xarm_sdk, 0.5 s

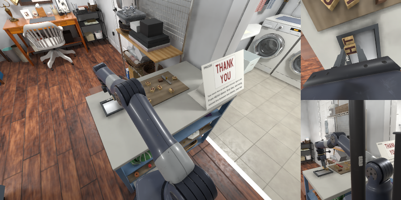R 678 251 58, 5 -12 -99, -94 -34 0, 35. Base. Head -12 47. Camera 20 138 687, 67 -14 -73, -21 -98 0
arm.set_servo_cartesian([678.0, 251.3, 58.5, -179.7, -7.7, -69.9])
arm.set_gripper_position(269)
base.move(0.0, 0.0, 0.0)
head.move(-11.9, 47.0)

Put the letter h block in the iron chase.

arm.set_servo_cartesian([678.6, 251.3, 45.8, -179.7, -7.8, -69.9])
arm.set_gripper_position(194)
head.move(-11.8, 47.0)
